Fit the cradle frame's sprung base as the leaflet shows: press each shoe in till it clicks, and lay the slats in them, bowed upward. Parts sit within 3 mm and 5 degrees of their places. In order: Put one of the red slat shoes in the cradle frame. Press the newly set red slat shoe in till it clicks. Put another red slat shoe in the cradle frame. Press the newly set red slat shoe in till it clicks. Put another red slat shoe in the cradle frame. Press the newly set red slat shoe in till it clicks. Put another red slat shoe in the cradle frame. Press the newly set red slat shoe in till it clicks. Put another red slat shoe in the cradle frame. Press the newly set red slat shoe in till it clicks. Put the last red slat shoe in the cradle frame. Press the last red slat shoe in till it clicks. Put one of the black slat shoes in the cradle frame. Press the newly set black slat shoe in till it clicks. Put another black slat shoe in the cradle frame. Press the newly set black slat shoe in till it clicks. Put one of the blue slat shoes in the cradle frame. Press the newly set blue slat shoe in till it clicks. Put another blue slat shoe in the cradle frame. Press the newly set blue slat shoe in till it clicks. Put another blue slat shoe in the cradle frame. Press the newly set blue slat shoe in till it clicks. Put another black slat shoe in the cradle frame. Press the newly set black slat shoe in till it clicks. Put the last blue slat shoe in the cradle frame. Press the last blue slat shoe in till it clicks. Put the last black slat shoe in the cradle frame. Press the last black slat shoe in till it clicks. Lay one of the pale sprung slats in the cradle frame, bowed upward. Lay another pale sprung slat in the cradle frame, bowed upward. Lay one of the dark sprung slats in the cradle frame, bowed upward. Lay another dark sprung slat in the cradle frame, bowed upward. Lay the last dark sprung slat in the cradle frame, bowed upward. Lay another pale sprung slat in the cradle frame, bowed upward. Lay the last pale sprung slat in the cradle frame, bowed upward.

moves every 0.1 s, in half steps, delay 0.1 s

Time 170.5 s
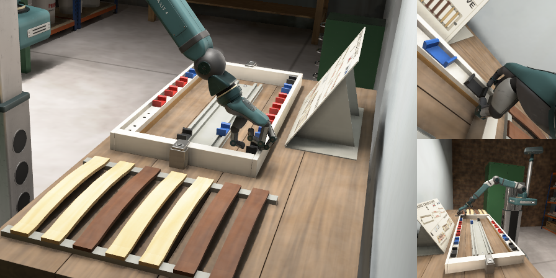C523 R537650580502600492596496472022t517521607i517571607m506544567e446539614

R500500500m500500506
R502488501t500501500m500499505
R507476503502500501500
R523478508508504502500i500498500
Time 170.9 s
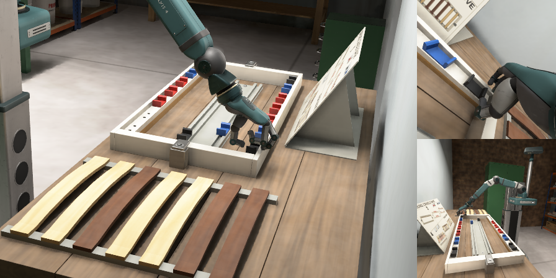C523 R537647581502600492596496472023t517521606i516575608m506543573e445538614

R535490514512510503500i500497500m500500501
R535508514513510502500
R525520512508508502500i500498500
R513528506504504500500
